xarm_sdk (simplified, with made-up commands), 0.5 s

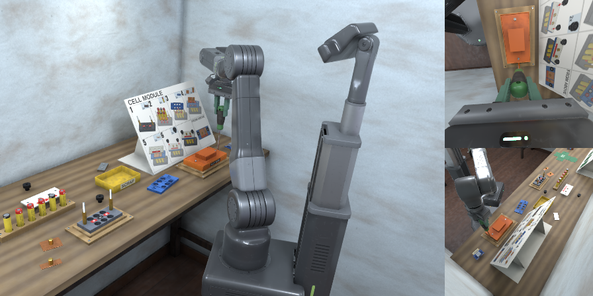R 250 -509 1025, 0 0 -100, 91 -41 0, 31. Base. Camera 15 1059 1587, 12 -90 -41, -98 -17 8
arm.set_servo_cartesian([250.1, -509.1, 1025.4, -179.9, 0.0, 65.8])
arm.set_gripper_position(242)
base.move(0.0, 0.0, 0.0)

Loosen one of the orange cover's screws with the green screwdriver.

arm.set_servo_cartesian([249.1, -512.4, 1037.2, -179.9, -0.2, 65.7])
arm.set_gripper_position(167)
base.move(-0.1, 0.0, 0.0)
